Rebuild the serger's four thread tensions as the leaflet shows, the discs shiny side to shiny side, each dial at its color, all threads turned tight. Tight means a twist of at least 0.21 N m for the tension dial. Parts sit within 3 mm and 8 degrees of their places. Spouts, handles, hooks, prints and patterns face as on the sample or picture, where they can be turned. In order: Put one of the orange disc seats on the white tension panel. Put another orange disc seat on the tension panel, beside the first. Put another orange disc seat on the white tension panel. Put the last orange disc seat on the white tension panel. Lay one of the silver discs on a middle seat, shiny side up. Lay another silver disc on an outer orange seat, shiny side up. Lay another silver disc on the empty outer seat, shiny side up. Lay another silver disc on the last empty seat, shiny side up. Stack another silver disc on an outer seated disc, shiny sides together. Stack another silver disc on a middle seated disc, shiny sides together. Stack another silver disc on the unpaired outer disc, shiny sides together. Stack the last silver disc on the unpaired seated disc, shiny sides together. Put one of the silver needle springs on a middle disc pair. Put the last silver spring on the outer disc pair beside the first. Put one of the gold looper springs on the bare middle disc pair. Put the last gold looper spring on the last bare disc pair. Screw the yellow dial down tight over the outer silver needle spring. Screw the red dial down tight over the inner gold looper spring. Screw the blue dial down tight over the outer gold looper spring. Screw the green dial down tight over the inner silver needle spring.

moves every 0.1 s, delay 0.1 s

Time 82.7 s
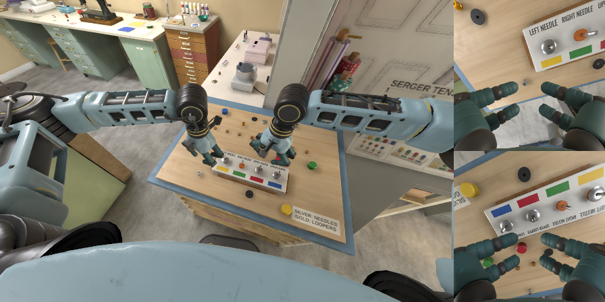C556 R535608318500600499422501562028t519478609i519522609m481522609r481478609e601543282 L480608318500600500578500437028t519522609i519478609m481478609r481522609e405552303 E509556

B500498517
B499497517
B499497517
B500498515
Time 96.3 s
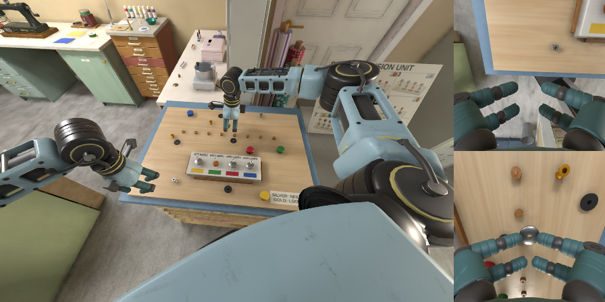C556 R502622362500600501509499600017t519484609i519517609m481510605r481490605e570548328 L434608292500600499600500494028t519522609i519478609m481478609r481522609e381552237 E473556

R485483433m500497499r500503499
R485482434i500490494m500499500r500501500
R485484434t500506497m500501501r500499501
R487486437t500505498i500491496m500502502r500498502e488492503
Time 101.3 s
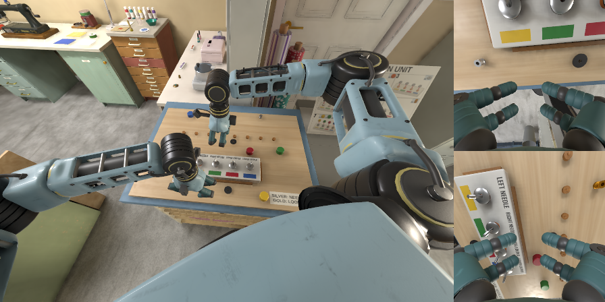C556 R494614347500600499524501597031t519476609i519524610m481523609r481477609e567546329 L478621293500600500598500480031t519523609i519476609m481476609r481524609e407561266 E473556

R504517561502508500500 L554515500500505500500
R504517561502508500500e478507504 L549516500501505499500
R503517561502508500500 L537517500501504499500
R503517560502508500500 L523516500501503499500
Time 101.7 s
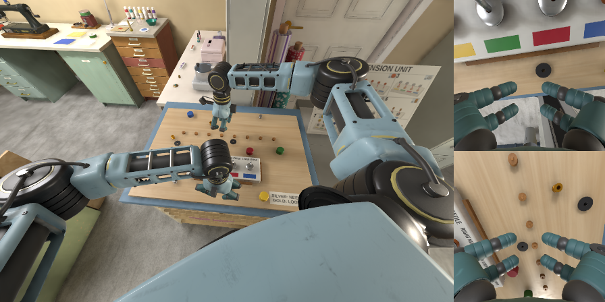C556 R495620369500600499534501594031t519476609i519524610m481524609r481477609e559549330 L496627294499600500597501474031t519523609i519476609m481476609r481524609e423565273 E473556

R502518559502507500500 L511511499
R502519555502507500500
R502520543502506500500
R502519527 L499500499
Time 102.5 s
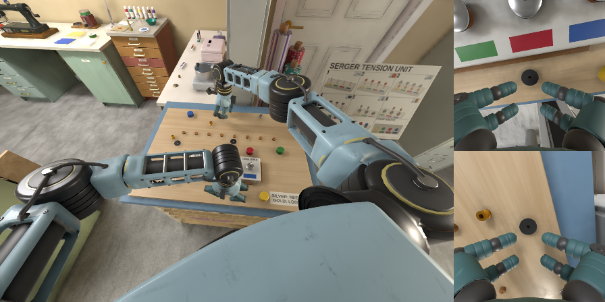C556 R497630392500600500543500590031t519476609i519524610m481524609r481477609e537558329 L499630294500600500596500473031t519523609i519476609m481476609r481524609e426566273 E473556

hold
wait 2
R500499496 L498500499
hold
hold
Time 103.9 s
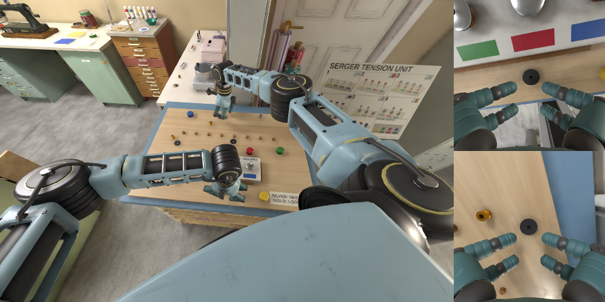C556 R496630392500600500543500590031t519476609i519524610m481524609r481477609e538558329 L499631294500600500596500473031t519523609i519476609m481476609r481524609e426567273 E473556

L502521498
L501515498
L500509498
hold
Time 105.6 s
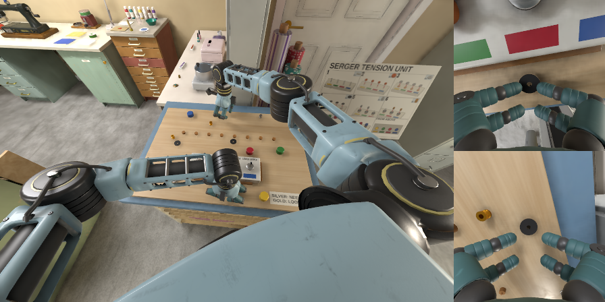C556 R496630392500600500543500590031t519476609i519524610m481524609r481477609e538558329 L498632295500600500596500471018t519517608i519483608m481487607r481514607e424566273 E473556

L463469530499512500500i500506497m500503499r500497499
L458472535500513500500t500495498i500507497m500503499r500497499
L456475537500514500500i500508496m500503499r500497499
L456477536500514500500t500494497i500509495m500503499r500497499
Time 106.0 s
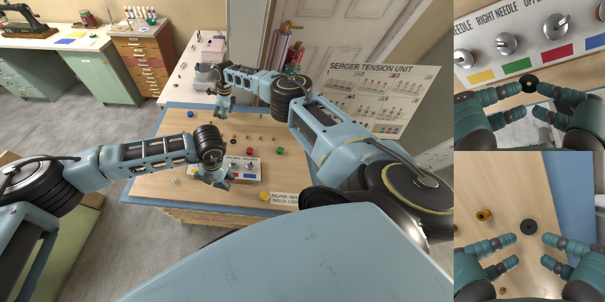C556 R497630392500600500543500590031t519476609i519524610m481524609r481477609e538558329 L485621306500600500590500457017t519516609i519483609m481490606r481511606e416559271 E473556

L457481535500513500500i500511494m500503499r500497499
L466489528500510500500t500493496m500503498r500497498
L476499519500507500500t500494497i500510495m500501500r500499500
L487503509501504501500i500509495m500499501r500501501
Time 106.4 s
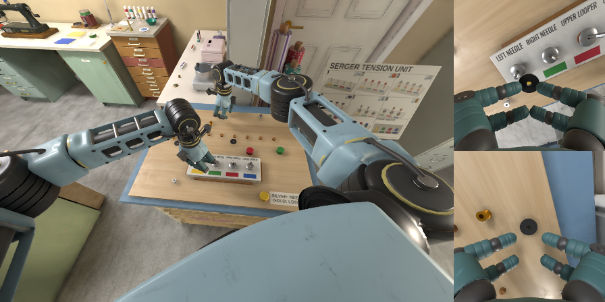C556 R497630392500600500543500590031t519476609i519524610m481524609r481477609e539558329 L472615317501600499583499444017t519516609i519483609m481493604r481508604e412556269 E473556

Lt500496498i500508495m500497502r500503502
Li500507496m500497502r500503502
Lt500497499i500506496m500497502r500503502
hold
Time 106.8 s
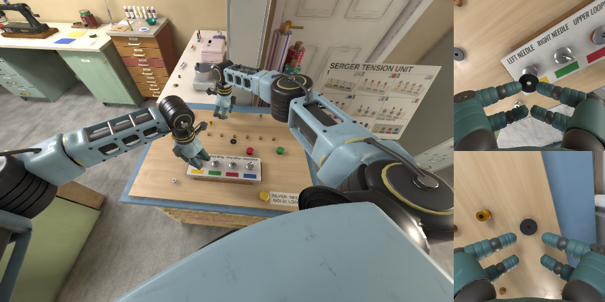C556 R497630392500600500543500590031t519476609i519524610m481524609r481477609e539558329 L469616319500600500581500442017t519516609i519483610m481490606r481510606e411556269 E473556

Lr500502501
Li500505497
Lm500499500
hold
hold
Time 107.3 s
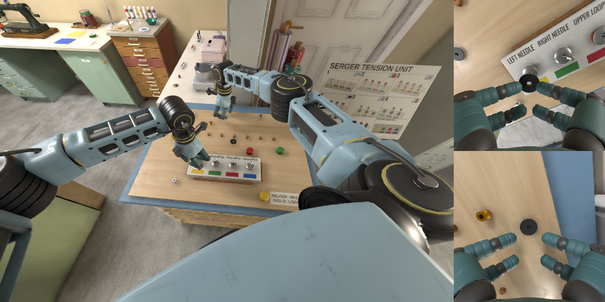C556 R497630392500600500543500590031t519476609i519524610m481524609r481477609e539558329 L469616319500600500581500442017t519516610i519483609m481488607r481512607e411556269 E473556

R499508498 L500500498i500506497r500499500
R498516498 L501501497m500501500
R498518498 L501503497t500496498
R499514497t500505500i500494500m500495500r500505501 L500505498
R500507497 L500507498
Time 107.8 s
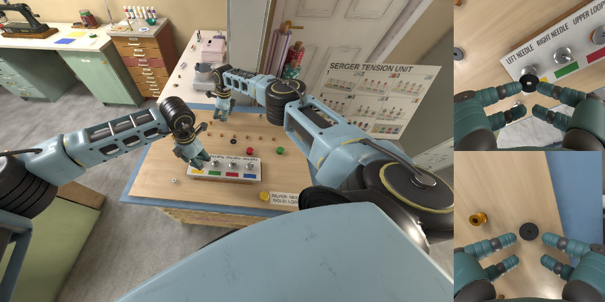C556 R496635392500600500543500590031t519476609i519524610m481523609r481477609e534562328 L470617319500600500581500442017t519516610i519483609m481489607r481511607e411556269 E473556

R501503497t500505499i500494499m500495500r500505500 L500510498t500497498m500499500r500501500
Rt500503500m500495500r500505500 L500516499i500505497
Rt500501500i500499500m500497500r500502500 L500520499
Rt500503498i500495497m500497498r500504497 L499517499
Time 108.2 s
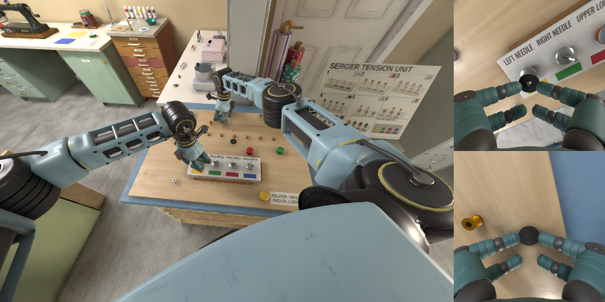C556 R496636392500600500543500590022t519481609i519519610m481517609r481484609e534562328 L470623319500600500581500442017t519516610i519483610m481488607r481512607e412559269 E473556

L500511499t500498499i500504498
Rt500504498i500494497m500497498r500503498 L500504499t500499500i500501499
R501499497 Lt500501500i500499500m500499500r500501500
R501494497r500502499 Lt500504500i500496500m500497500r500503500
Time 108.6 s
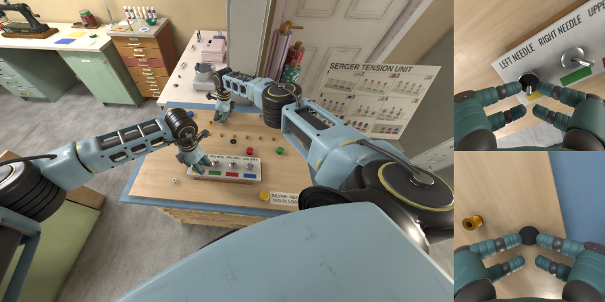C556 R496636392500600500543500590018t519483608i519517608m481515607r481486607e534562328 L470625319500600500581500442017t519516610i519483610m481488607r481512607e412560269 E473556

R501488494t500503499i500494498m500498499r500502499 L500497499t500506500i500494500m500495500r500505500
R503482483500498500500t500504498i500493497m500497499r500503499 L500488499t500506500m500490501r500509501
R506479468500496500500t500505498r500503499e549479510 L499476499500499500500r500508501
R509478453500494500500t500506497i500492495m500497498r500503498 L495463504500490500500t500502499m500494501r500506501
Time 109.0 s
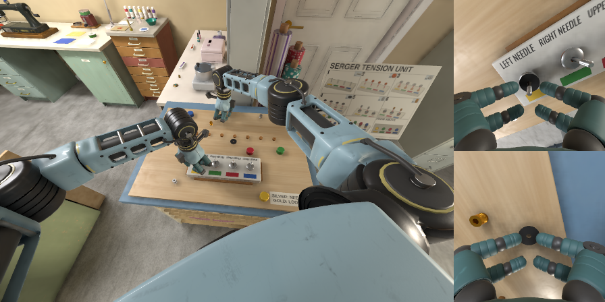C556 R497633389500600501542499591017t519483608i519516609m481512606r481489606e545558330 L470623319500600500581500442029t519522610i519477610m481481608r481519608e412558269 E473556

R511480443499493500500i500491495m500497499r500503499 L488458512500480500500m500497501
R511482439498492500500t500507497i500489494m500497499r500503499 L477474525500472500500
R511483439498492500500t500507496i500489493m500497499r500503499 L468497536500468500500
R511484439498492500500e538489492 L463518543500467500500
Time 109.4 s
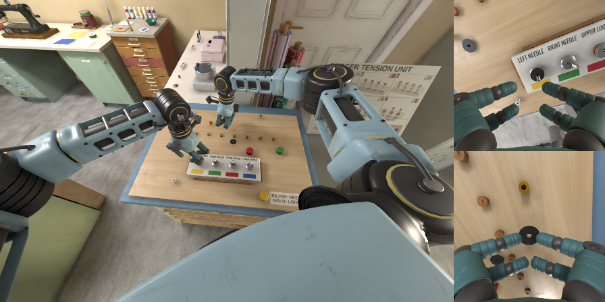C556 R500626371500600501534499594017t519483609i519517609m481509605r481492605e564552330 L464612325500600500593500463031t519524609i519477610m481477609r481523609e411554270 E473556

R510484440499492500500t500506497i500490494m500500501r500500501e533490491 L461528544500466500500m500499500
R510484439499492500500t500505497i500491494m500502501r500498501e529490491 L463533542501467500500
R511484439499492500500t500505498i500492496m500503502r500497502 L465534539501468501500
R511484439498492499500t500504498i500493496r500497502 L473531530501474501500
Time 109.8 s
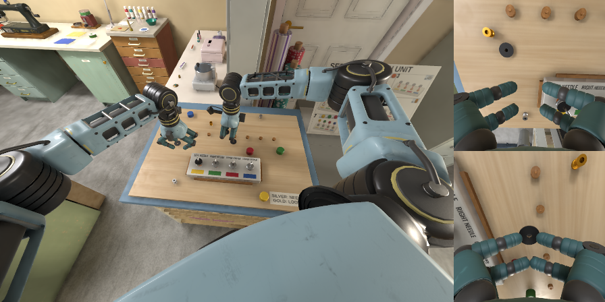C556 R504621350500600502524499597017t519483609i519517609m481509605r481492605e576548326 L452622341501600499600499503031t519524609i519477610m481477609r481523609e420559273 E473556

R511484439498492499500m500502501 L482526519501482501500
R510485441498492499500i500494496m500502501r500498501 L491517509502490501500
R509488444499493500500
R507496455499494500500
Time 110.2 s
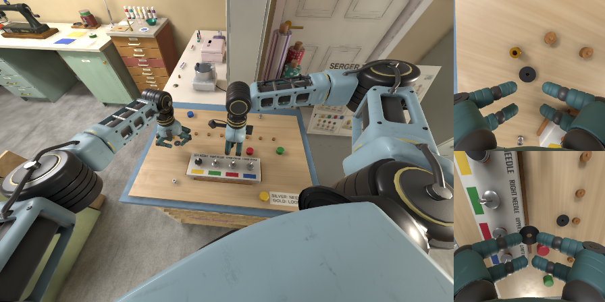C556 R507615329500600501515499599017t519483609i519517610m481511607r481490607e583547322 L445630348501600499597500525031t519524609i519477610m481476609r481523609e427562274 E473556

R505503468i500493496e504499497
R503505483499498499500m500499500r500501500
hold
hold
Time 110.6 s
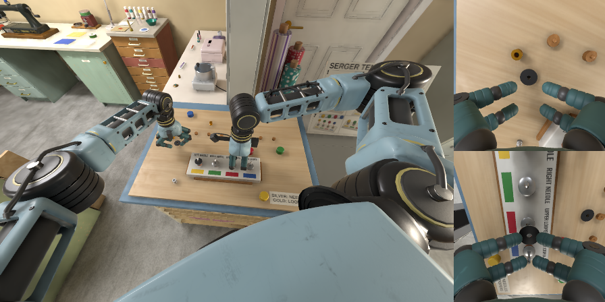C556 R509615320500600501510500599017t519483609i519517610m481511607r481489607e584546322 L445630348500600500597500525031t519524609i519477610m481476609r481523609e426562275 E473556

hold
L499499498
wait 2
Rt500503498m500501500r500499500
R500500499i500494496 L499499497
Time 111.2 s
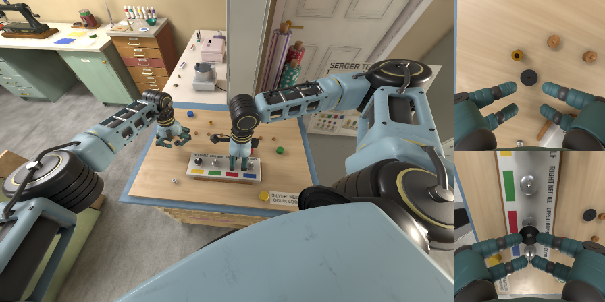C556 R509615319500600500510500599017t519483609i519517610m481511607r481490607e584546322 L445630348500600500597500525031t519524609i519477610m481476609r481523609e426562275 E473556

hold
hold
R499500499t500504498i500493496r500501500
Ri500493495m500499499
Rr500501499
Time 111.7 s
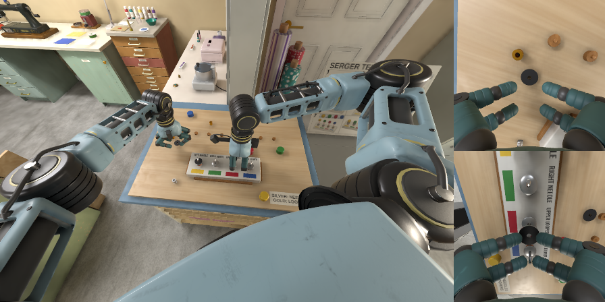C556 R509616320500600500510500599017t519483609i519516609m481512607r481490607e584546322 L445630348500600500597500525031t519524609i519477610m481476609r481523609e426562274 E473556

hold
hold
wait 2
R500500499
R501502499
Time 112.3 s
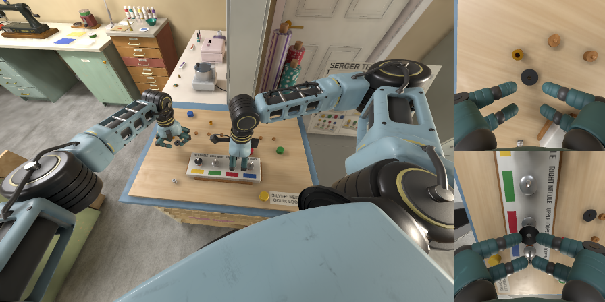C556 R509616320500600500510500599017t519483609i519516609m481511606r481490606e584546322 L445630348500600500597500525031t519524609i519477610m481476609r481523609e426562274 E473556

R501504499
R500506498
R499508498
R499511498
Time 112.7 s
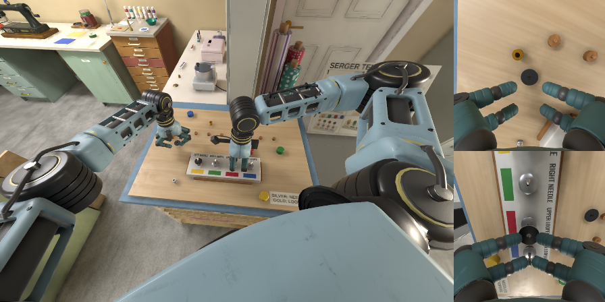C556 R509618319500600500510500599017t519483609i519516609m481511606r481490606e584547322 L445630348500600500597500525031t519524609i519477610m481476609r481523609e426562274 E473556

R500516499
R500519499
R500516499
R500511499
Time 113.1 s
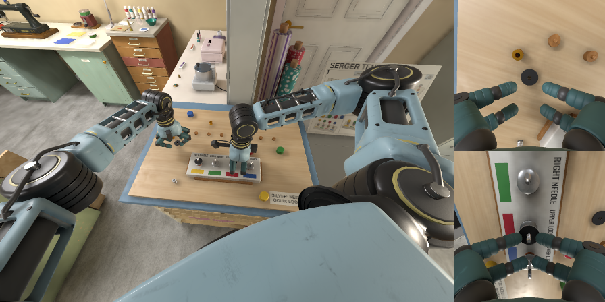C556 R510624320500600500510500599017t519483610i519516609m481511606r481490606e583550322 L445630348500600500597500525031t519524609i519477610m481476609r481523609e426562274 E473556

hold
hold
hold
R499499498t500504498i500495497
R499498498t500501499i500498499
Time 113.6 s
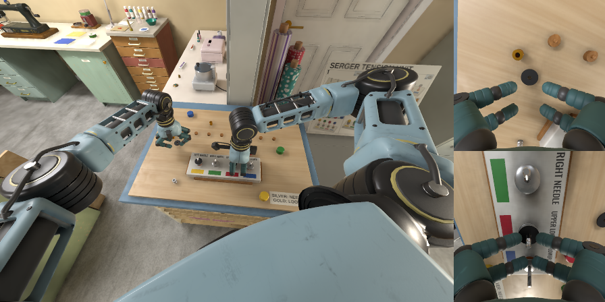C556 R510625320500600500510500599017t519483610i519516609m481511606r481490606e583550322 L445630348500600500597500525031t519524609i519477610m481476609r481523609e426562274 E473556

Rt500499500i500501500m500501500r500499500
R500497499t500496500i500503500m500503500r500497500
R500489499t500494500i500506500m500506500r500494500
R500479500500502500500i500507500m500510502r500489502
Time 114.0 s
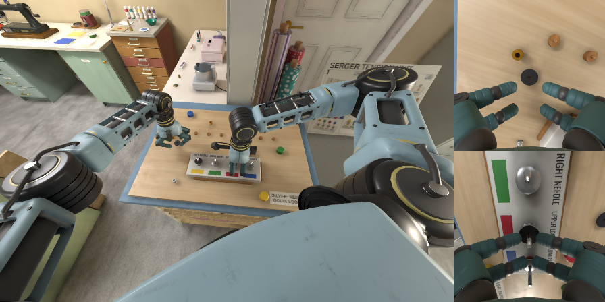C556 R510625320500600500510500599021t519481610i519518609m481513606r481489606e583550322 L445630348500600500597500525031t519524609i519477610m481476609r481523609e426562274 E473556

R499465504500511500500i500505500m500509502r500490502
R499459510500523500500r500492502
R499473525500532500500
R499495539500537500500m500502501r500498501e496496502
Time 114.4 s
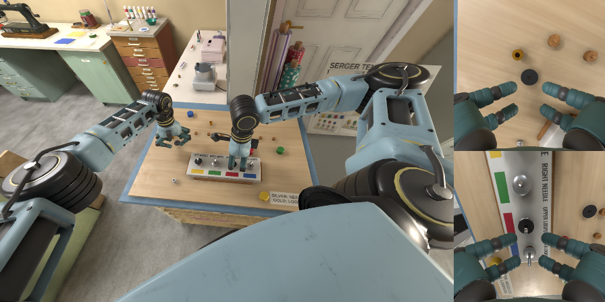C556 R509612324500600500532500595031t519477609i519524609m481522608r481478608e585546321 L445630348500600500597500525031t519524609i519477610m481476609r481523609e426562275 E473556

R498515547500540500500r500499501e492501505
R498526548500540500500
R498532546501540500500
R499533542501538500500 L500499498
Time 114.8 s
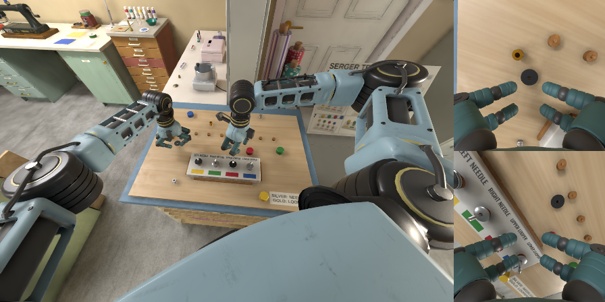C556 R509618338500600499568501573031t519477609i519524609m481523609r481477609e582548323 L445630348500600500597500525031t519524609i519477610m481476609r481523609e426562274 E473556

R499531532501532500500
R500526521501524500500
R500517510502513500500
R500508503
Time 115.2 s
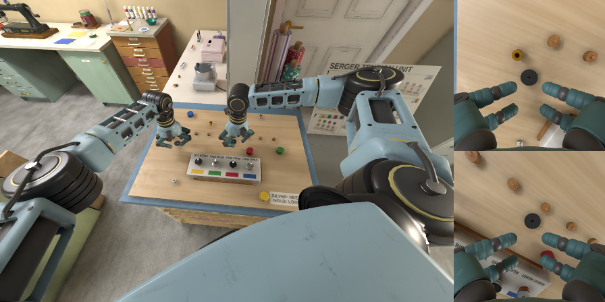C556 R509630350500600499590501543031t519477609i519524609m481523609r481477609e578552325 L445630348500600500597500525031t519524609i519477610m481476609r481523609e426562274 E473556

R499501500501501500500
hold
hold
hold
hold
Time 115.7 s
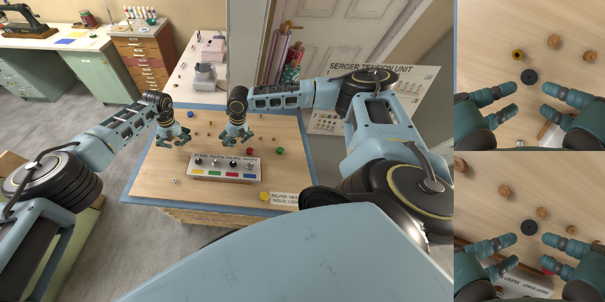C556 R508630350500600500591500542031t519477609i519524609m481523609r481477609e578552325 L445630348500600500597500525031t519524609i519477610m481476609r481523609e426562274 E473556

hold
R500509499
R500517499
R499520499
R499515499
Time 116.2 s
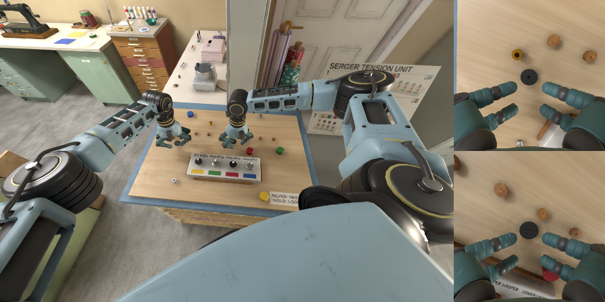C556 R508635350500600500591500542031t519477609i519524609m481523609r481477609e576554325 L445630348500600500597500525031t519524609i519477610m481476609r481523609e426562274 E473556

hold
R500503499
hold
Rt500505500i500495500m500495500r500505500
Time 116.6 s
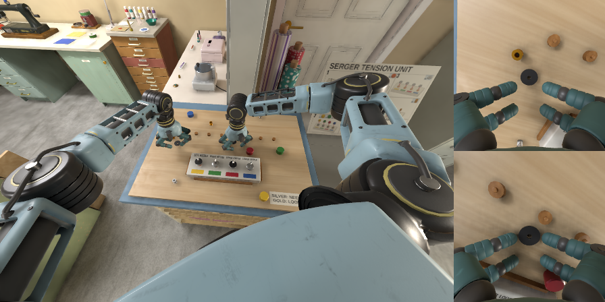C556 R508637350500600500591500542031t519477609i519524609m481523609r481477609e576555326 L445630348500600500597500525031t519524609i519477610m481476609r481523609e426562275 E473556

hold
Rt500505500i500495500m500495500r500505500
Rt500501500i500500501m500495500r500505500
Ri500499500m500499500r500501500
